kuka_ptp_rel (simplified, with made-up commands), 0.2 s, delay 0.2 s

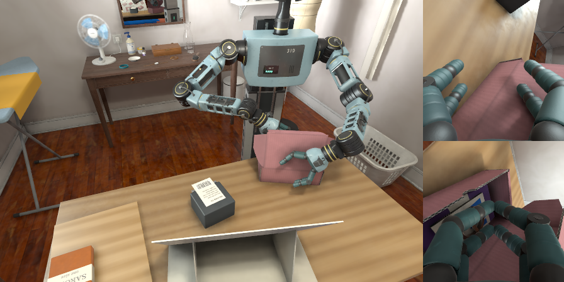R joints 38 52 -60 123 71 -42 -13, 414 -11 898, 23 77 -60, 24 55 80, 0, tips 19 -5 131, 19 8 130, -19 7 130, -19 -6 130. L joints 62 13 -63 51 104 -68 72, 570 -35 877, -8 -76 -64, -61 -47 64, 76, tips 19 46 131, 19 -45 131, -19 -46 131, -19 42 131. Torso joints 677. Base. Camera 1234 -330 1520, -80 1 -60, 2 100 -2

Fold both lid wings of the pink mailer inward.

R: PTP_REL {A1 -0.28, A2 4.53, A3 1.80, A4 3.77, A5 2.11, A6 -2.20, A7 5.14}
R: GRIP(1.8)
R: SET_thumb({thumb_x 0.0, thumb_y -8.3, thumb_z 0.9})
R: SET_index({index_x 0.0, index_y 7.4, index_z 1.5})
R: SET_middle({middle_x 0.0, middle_y 7.3, middle_z 1.4})
R: SET_ring({ring_x 0.0, ring_y -7.2, ring_z 1.5})
L: PTP_REL {A1 1.96, A2 -2.14, A3 0.84, A4 -6.25, A5 0.62, A6 -2.33, A7 -3.71}
L: GRIP(52.2)
L: SET_thumb({thumb_x 0.0, thumb_y -12.2, thumb_z 0.0})
L: SET_index({index_x 0.0, index_y 12.3, index_z 0.0})
L: SET_middle({middle_x 0.0, middle_y 12.0, middle_z 0.2})
L: SET_ring({ring_x 0.0, ring_y -16.3, ring_z 0.6})
